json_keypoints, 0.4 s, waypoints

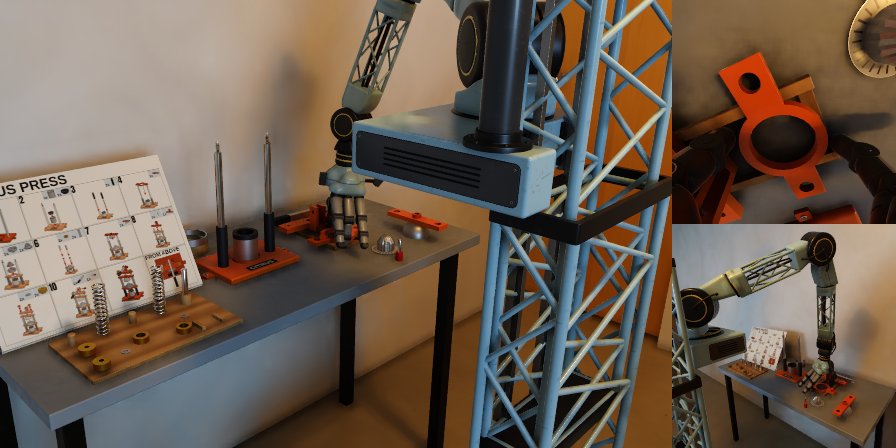R 615 -190 28, 5 11 -99, -87 50 1, 97, tips 0 -62 176, 30 124 158, 0 59 178, -30 125 157. Base. Camera -520 963 629, 66 -67 -34, -71 -71 1
{"arm": {"points": [609.6, -203.4, 146.7, 665.9, -219.8, 26.7, 564.4, -161.2, 28.4], "thumb": [0.0, -61.7, 176.0], "index": [30.3, 123.9, 157.8], "middle": [0.0, 58.9, 178.1], "ring": [-30.3, 124.8, 156.8]}, "base": [0.0, 0.0, 0.000]}

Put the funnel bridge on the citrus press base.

{"arm": {"points": [609.4, -202.8, 146.9, 662.3, -217.4, 27.0, 567.9, -162.9, 28.3], "thumb": [0.0, -56.7, 176.0], "index": [30.3, 125.1, 157.4], "middle": [0.0, 53.8, 178.1], "ring": [-30.3, 125.0, 157.1]}}
